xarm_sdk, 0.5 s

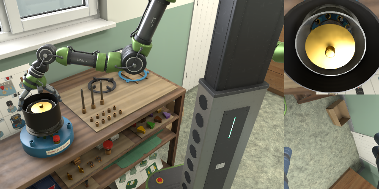R 211 -215 227, 55 3 -84, 84 5 55, 126, tips 0 -75 146, 12 74 147, -12 74 147. L 178 744 215, -1 0 -100, -18 98 0, 126, tips 0 83 140, 12 -84 140, -12 -84 140. Base. Camera -818 644 909, 77 -29 -57, -33 -94 3
right.set_servo_cartesian([211.4, -214.6, 226.6, 146.9, 0.2, 93.1])
right.set_gripper_position(850)
right.move_thumb(0.0, -74.9, 145.6)
right.move_index(11.5, 73.7, 146.7)
right.move_middle(-11.5, 73.7, 146.7)
left.set_servo_cartesian([177.6, 744.3, 215.3, -179.9, -0.7, -169.5])
left.set_gripper_position(850)
left.move_thumb(0.0, 83.4, 139.6)
left.move_index(11.5, -83.6, 140.3)
left.move_middle(-11.5, -83.8, 140.1)
base.move(0.0, 0.0, 0.0)

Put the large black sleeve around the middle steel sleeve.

right.set_servo_cartesian([211.5, -214.7, 226.6, 146.8, 0.1, 93.1])
right.move_index(11.5, 73.6, 146.8)
right.move_middle(-11.5, 73.6, 146.8)
left.set_servo_cartesian([177.7, 743.9, 188.9, -180.1, -0.5, -169.5])
left.move_thumb(0.0, 51.7, 149.4)
left.move_index(11.5, -57.5, 149.1)
left.move_middle(-11.5, -60.1, 148.5)
